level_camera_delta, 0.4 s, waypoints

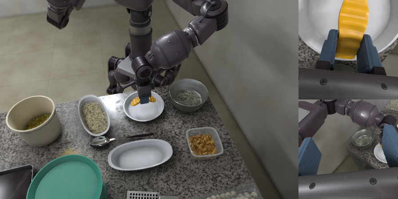R -227 305 935, 84 7 -54, -54 15 -83, 94. L -41 716 658, -1 100 0, -21 0 98, 32. Camera 1594, -2 74 67, 100 2 0

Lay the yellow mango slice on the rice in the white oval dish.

R500500500501500500500 L457483489500526500499
